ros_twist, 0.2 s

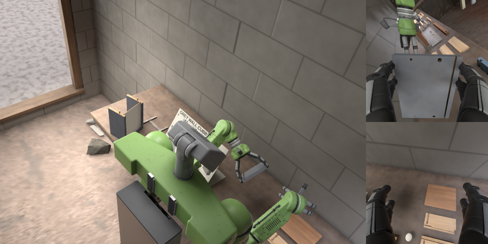R 593 -231 1078, 70 13 -71, 17 -98 0, 126, tips 18 -81 143, 18 81 143, -18 81 143, -18 -80 143. L 514 -14 1131, 1 -86 -50, -76 32 -56, 123, tips 19 70 147, 18 -70 147, -18 -70 147, -18 69 147. Base. Camera -474 -466 2340, 53 52 -67, 75 -66 8

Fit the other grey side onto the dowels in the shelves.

right_twist: {linear: {x: 0.002, y: 0.001, z: 0.001}, angular: {x: 0.00, y: 0.00, z: 0.00}}
right_gripper: {position: 0.126}
right_thumb: {thumb_x: 0.000, thumb_y: 0.000, thumb_z: 0.000}
right_index: {index_x: 0.000, index_y: 0.000, index_z: 0.000}
right_middle: {middle_x: 0.000, middle_y: 0.000, middle_z: 0.000}
right_ring: {ring_x: 0.000, ring_y: 0.000, ring_z: 0.000}
left_twist: {linear: {x: -0.048, y: 0.038, z: 0.266}, angular: {x: -1.07, y: -0.64, z: -0.27}}
left_gripper: {position: 0.108}
left_thumb: {thumb_x: 0.000, thumb_y: 0.000, thumb_z: 0.000}
left_index: {index_x: 0.000, index_y: 0.000, index_z: 0.000}
left_middle: {middle_x: 0.000, middle_y: 0.000, middle_z: 0.000}
left_ring: {ring_x: 0.000, ring_y: 0.000, ring_z: 0.000}
cmd_vel: {linear: {x: 0.000, y: 0.000}, angular: {z: 0.00}}
